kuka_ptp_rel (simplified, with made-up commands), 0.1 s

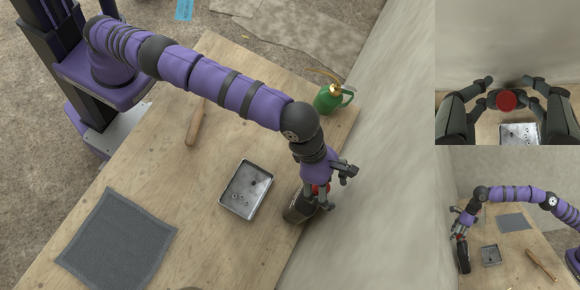R joints 22 49 36 40 -28 61 92, 815 -116 238, 58 -2 -81, -4 -100 0, 48, tips 18 -32 146, 18 32 146, -18 28 146, -18 -29 147. Torso joints 462. Camera 648 -450 1034, -13 34 -93, 86 50 6

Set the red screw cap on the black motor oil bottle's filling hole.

PTP_REL {A1 -0.83, A2 0.63, A3 -0.12, A4 -2.87, A5 0.05, A6 1.94, A7 -0.67}
GRIP(48.4)
